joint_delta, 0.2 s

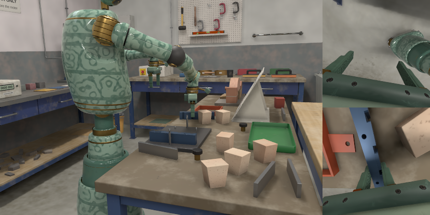R joints 74 3 -104 61 101 -80 -78, 483 -5 28, 0 0 -100, -28 -96 0, 25. L joints 13 71 -18 124 107 -114 44, 336 376 159, 0 -1 -100, -53 -85 1, 110. Torso joints 406. Base. Camera 53 -1455 368, 17 97 -19, 98 -18 -3

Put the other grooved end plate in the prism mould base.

R557528506582538457556475 L492503504504496506498500 T501 B500500500
